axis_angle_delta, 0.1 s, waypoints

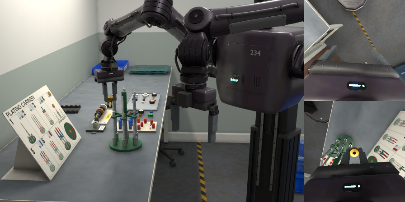R 322 -512 253, 0 0 -100, 95 -31 0, 26. L 506 77 315, 0 0 -100, 0 100 0, 110. Base. Camera 1198 642 659, -67 -69 -28, -72 70 -1

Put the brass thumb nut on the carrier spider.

right position: -6.9 -3.2 5.3; rotation: 0.01 0.01 1.00 4.5; gripper: 0.1
left position: 0.0 0.0 0.0; rotation: -0.57 -0.82 -0.01 0.1
base: 0.0 0.0 0.0
